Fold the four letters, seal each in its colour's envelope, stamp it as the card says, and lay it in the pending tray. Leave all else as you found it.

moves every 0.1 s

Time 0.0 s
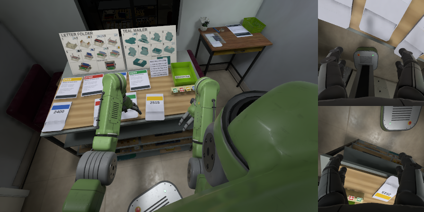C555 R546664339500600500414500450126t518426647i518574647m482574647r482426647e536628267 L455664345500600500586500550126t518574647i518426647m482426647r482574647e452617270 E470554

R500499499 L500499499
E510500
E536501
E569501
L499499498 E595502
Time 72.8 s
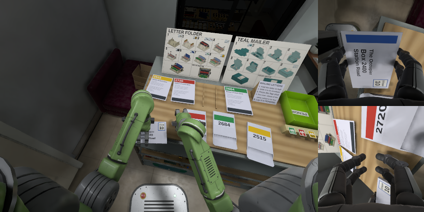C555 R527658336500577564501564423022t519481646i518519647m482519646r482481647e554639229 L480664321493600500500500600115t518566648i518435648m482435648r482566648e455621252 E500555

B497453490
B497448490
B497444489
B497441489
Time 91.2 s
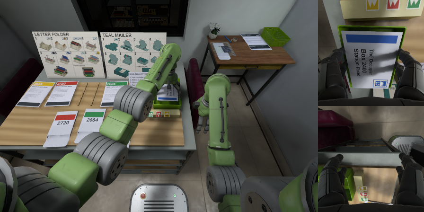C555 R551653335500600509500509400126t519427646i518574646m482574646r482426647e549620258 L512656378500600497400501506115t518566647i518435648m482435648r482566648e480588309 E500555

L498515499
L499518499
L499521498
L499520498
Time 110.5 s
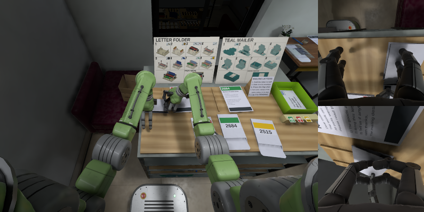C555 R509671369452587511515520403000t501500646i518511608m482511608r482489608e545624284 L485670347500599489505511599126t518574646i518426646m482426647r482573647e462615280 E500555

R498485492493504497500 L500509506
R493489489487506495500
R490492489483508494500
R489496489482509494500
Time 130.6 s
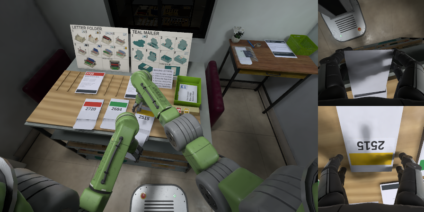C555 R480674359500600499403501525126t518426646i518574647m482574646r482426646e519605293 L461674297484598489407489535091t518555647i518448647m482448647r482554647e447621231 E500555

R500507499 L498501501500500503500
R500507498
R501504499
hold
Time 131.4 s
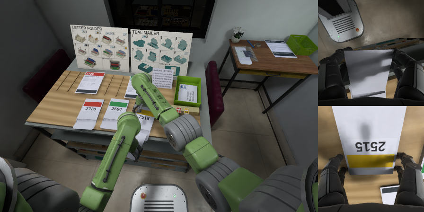C555 R480677360500600500403500525126t518426646i518574646m482574646r482426646e519606293 L460675298481597489407486535091t518555647i518448647m482448647r482554647e447622233 E500555

L502504504499500501500
Rt500504500i500494500m500494500r500506500 L502504504
R501500498t500504500i500494500m500494500r500506500 L502503505
Ri500494501m500494501r500506501 L503503506
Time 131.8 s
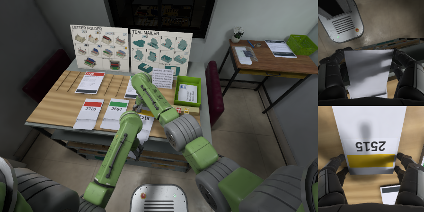C555 R480677359500600500403500525119t518433646i518567646m482567646r482433646e519606293 L461677300480597487408485535091t518555647i518448647m482448647r482554647e448623235 E500555

Ri500497501m500498501r500501501 L504501507
Rt500502502i500493502m500493502r500507502 L504501507500499500500e503504508
Rt500506503i500487503m500487503r500513503e500501501 L504501507501499499500e503505508
Rt500510503i500483503m500482503r500518503 L504501507501498499500e503504508
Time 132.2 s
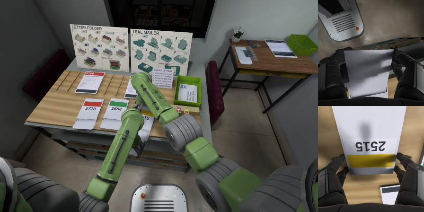C555 R480677359500600500403500525117t518433647i518566646m482567646r482433646e519605293 L462677303480597487407486535091t518555647i518448647m482448647r482554647e449623238 E500555

L505501507502497500500
Rt500509502 L507503507503496500500
L507503508504496499500
L506504507505497498500
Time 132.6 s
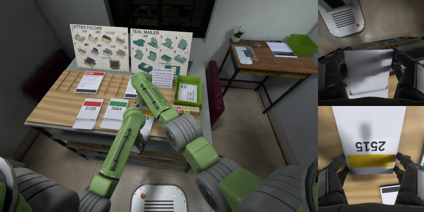C555 R480676359500600500403500525115t518434647i518565647m482565647r482434647e519605293 L465678306482598490405486529091t518555647i518448647m482448647r482554647e450624240 E500555

L505505506506498498500
L504506504506498498500
L503506503506499498500
L501505501506500499500
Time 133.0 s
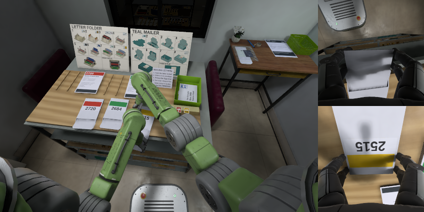C555 R480676359500600500403500525115t518434647i518565647m482565647r482434647e519605293 L466680309485599498404486526091t518555647i518448647m482448647r482554647e449627238 E500555

L501503499504500500500
L501501499
hold
hold
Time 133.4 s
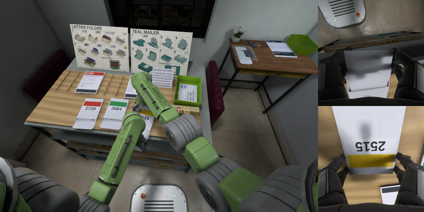C555 R480676359500600500403500525115t518434647i518565647m482565647r482434647e519605293 L466681309485599501404486525093t518557647i518447646m482447646r482555647e449628237 E500555

Lt500495501i500506501m500505501r500494501
Lt500498500i500502500m500502500r500498500
Lt500501500i500499500m500499500r500501500
Lt500501500i500499500m500499500r500501500
Lt500502500i500498500m500498500r500501500
Lt500502500i500498500m500498500r500502500
Lt500505500i500493500m500493500r500506500
Lt500509500i500488500m500488500r500511500
Li500489500m500489500
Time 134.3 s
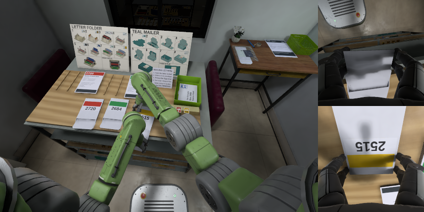C555 R480676359500600500403500525115t518434647i518565647m482565647r482434647e519605293 L466681309485599501404485525107t518563647i518440647m482440647r482561647e449628237 E500555

hold
hold
hold
hold
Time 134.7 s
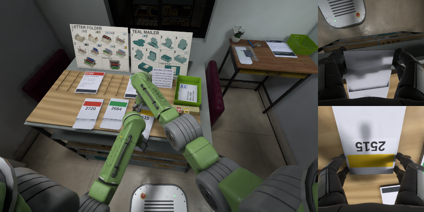C555 R480676359500600500403500525115t518434647i518565647m482565647r482434647e519605293 L466681309485599501404485525118t518567647i518433647m482434647r482567647e449628237 E500555

hold
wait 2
L499494492t500505500i500494500m500494500r500505500
L498489485t500507500i500493500m500492500r500507500
L496485477499497499500m500494500
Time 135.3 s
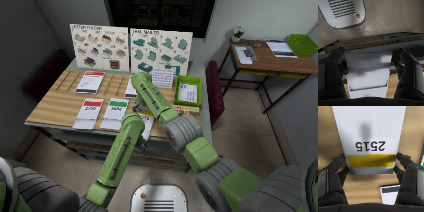C555 R480676359500600500403500525115t518434647i518565647m482565647r482434647e519605293 L466680307485599501404485525125t518570647i518430647m482430647r482570647e448627234 E500555

L494483473498494498500i500498500
L492483471496490498500
L490485472495487498500e497487483
L482489479496488498500
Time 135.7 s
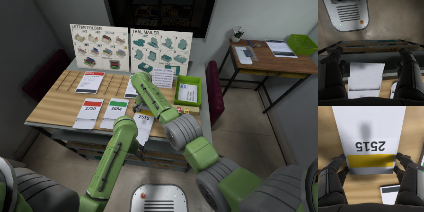C555 R480676359500600500403500525115t518434647i518565647m482565647r482434647e519605293 L462673295489599495401489513126t518575647i518426646m482426646r482574647e445622226 E500555

L475494487497491498500
Rt500508502i500484503r500518503 L469501496498495499500
L468505503
L474508506
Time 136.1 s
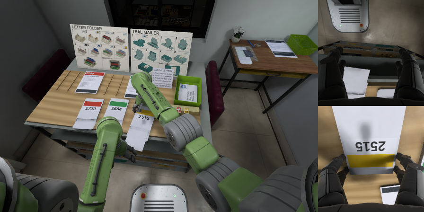C555 R480676360500600500403500525115t518434647i518565647m482565647r482434647e519605293 L452672292492599492400492505126t518575647i518426646m482426647r482574647e449622222 E500555

L483509506
L492506506
L500502508500499501500
L506500515500498501500
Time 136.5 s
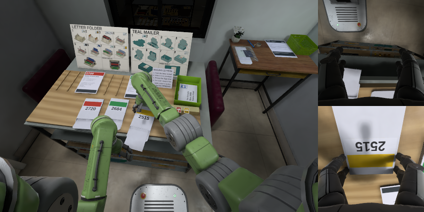C555 R480676359500600500403500525115t518434648i518565647m482565647r482434647e519605293 L446675296491599491400492504126t518575647i518426646m482426647r482574647e450624225 E500555

L509499523500496500500
L509499527500496500500
L509499526501496500500
L507499518501497500500
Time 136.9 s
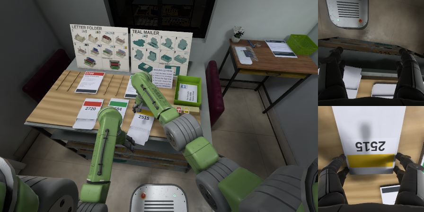C555 R480676359500600500403500525115t518434648i518565647m482565647r482434647e519605293 L449675306491599491400491499126t518575647i518426646m482426647r482574647e450624236 E500555

L504498509
L501495502
L501491500
L503493505500498500500
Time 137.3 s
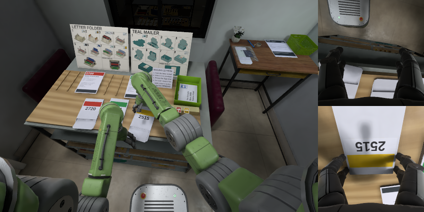C555 R480676359500600500403500525115t518434648i518565647m482565647r482434647e519605293 L450674309492599491400491498126t518575647i518426646m482426647r482574647e450623238 E500555

L505497510500496500500
L504502509
Rt500507501 L502506504
L501505500500499500500
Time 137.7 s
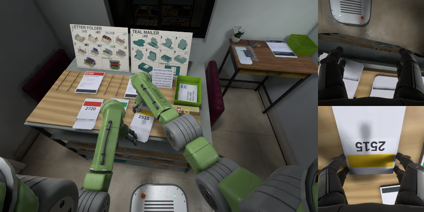C555 R480676359500600500403500525115t518434647i518565647m482565647r482434647e519605293 L451674312492599491401491494126t518575647i518426646m482425646r482574647e450623242 E500555

L502502501500498500500
L504501504500495501500m500502501
L506501507500492501500
L507501509500490501500m500503501
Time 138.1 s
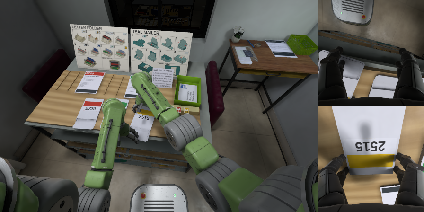C555 R480676359500600500403500525115t518434647i518565647m482565647r482434647e519605293 L452674314493599490401492488126t518575647i518426646m482424646r482574647e451622244 E500555

L507501509500490501500
L507501510500491501500m500504502
L507501510500493501500
Lm500504502
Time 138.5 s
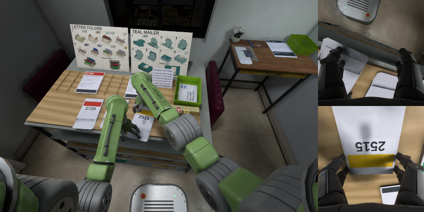C555 R480676359500600500403500525115t518434647i518565647m482565647r482434647e519605293 L455674318495599490403492475126t518575647i518426646m482424646r482574647e451621249 E500555

L502501501499498501500m500505502
hold
hold
L499497497500502501500
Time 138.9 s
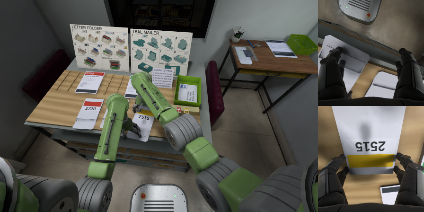C555 R480676359500600500403500525115t518434647i518565647m482565647r482434647e519605293 L456674319495599490404492474126t518575647i518426646m482425646r482574647e451621249 E500555

L497493494500504501500m500505501
L494493489500508501500m500503501
L492496485500511501500m500498499
L494503487499509501500
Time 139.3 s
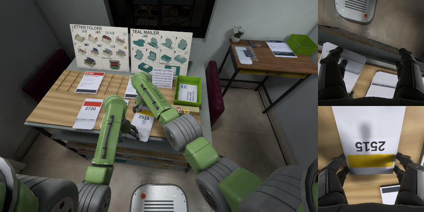C555 R480676359500600500403500525115t518434647i518565647m482565647r482434647e519605293 L454672316493599490402492482126t518575647i518426646m482429648r482574647e451621245 E500555

L497507492499505500500m500497499
L500506498500501500500
L502503502500498500500
L505500506500494500500
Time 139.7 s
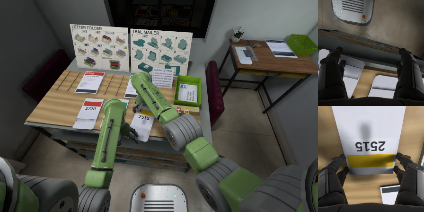C555 R480676359500600500403500525115t518434647i518565647m482565647r482434647e519605293 L452674314493599490401491487126t518574647i518426646m482426647r482574647e451622244 E500555

L507499509500491500500
L507499510500491500500
L507500509500492500500
L505500506
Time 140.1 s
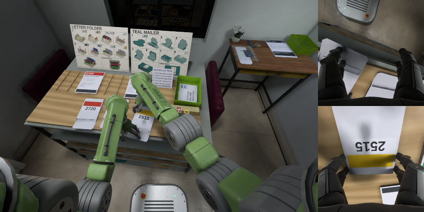C555 R480676359500600500403500525115t518434647i518565647m482565647r482434647e519605293 L455674317494599489403491477126t518574647i518426646m482426647r482574647e451621248 E500555

L502498504
L500494500
L499490495
L497490484
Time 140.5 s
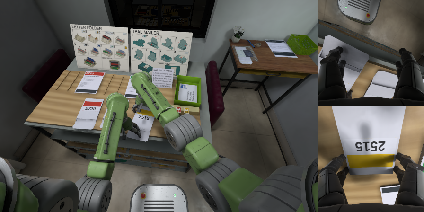C555 R480676359500600500403500525115t518434647i518565647m482565647r482434647e519605293 L455672318494599489404491474126t518574647i518426646m482426647r482574647e451620249 E500555

L494493473
L492495466
L492495466
L494496472
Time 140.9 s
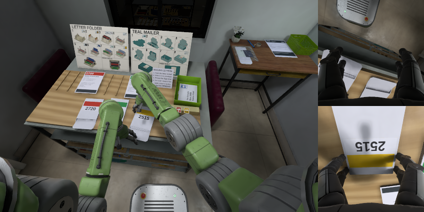C555 R480676359500600500403500525115t518434647i518565647m482565647r482434647e519605293 L452669306494599490404492474126t518574647i518426646m482426647r482574647e450618236 E500555

L496497480
L498498490
L499499496
hold
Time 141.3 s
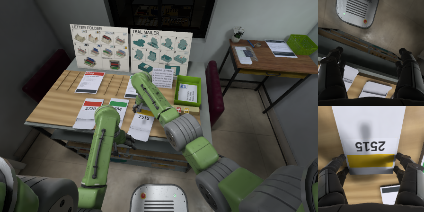C555 R480676359500600500403500525115t518434647i518565647m482565647r482434647e519605293 L451669301494599489404492474126t518574647i518426646m482426647r482574647e450617231 E500555

hold
R501500497498500501500 L500502496503499500500
R500498495494500501500 L500503493506499499500
R499496493489500503500 L499501490509500498500
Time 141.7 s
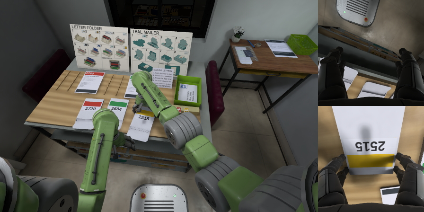C555 R480676358499600496403500525115t518434647i518565647m482565647r482434647e519604294 L450669300495600493404493473126t518574647i518426646m482426647r482574647e450618228 E500555

R499494491485500504500 L498497491511500498500
R499493491484500504500 L499495495512500497500
R499494491485500504500 L501494500511500497500
R500496493488501504500 L503493504509500498500
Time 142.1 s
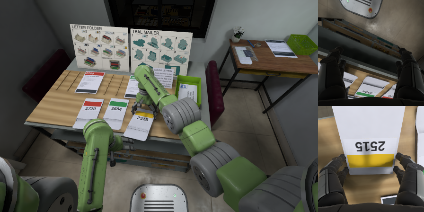C555 R479674355494597475403500525115t518434647i518565647m482565647r482434647e517596303 L450668299499600509404502473126t518574647i518426646m482426647r482574647e450621217 E500555

R500497496492501502500 L503491506508500498500
R500497498497500501500e498493508 L503488507506500499500e501526507
L503486507503500499500e500526514
L503485509e499511518
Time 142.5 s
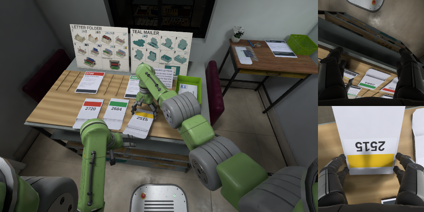C555 R479673353492595469403500525115t518434647i518565647m482565647r482434647e517593306 L451663302501598518404506473126t518574647i518426646m482426647r482574647e450628218 E500555

R501500499501500500500 L503487510
R502501501504500499500e504535490 L504492514497500501500e500497511
R502502502506500498500 L505498516494500502500e499494529
R503502502509500498500 L506504517492500502500
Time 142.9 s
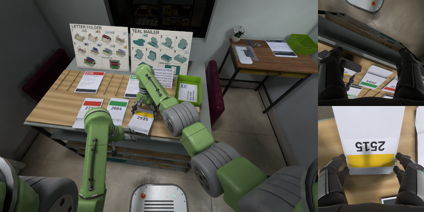C555 R479673354493596473403500525115t518434647i518565647m482565647r482434647e518601303 L452660307500599514404504473126t518574647i518426646m482426647r482574647e450626227 E500555

R502500505511500498500 L506508519491500502500
R503504504512500497500 L506514518490500503500
R502503505512500496500 L506515517490500503500
R502503505511500497500 L505515515490500503500
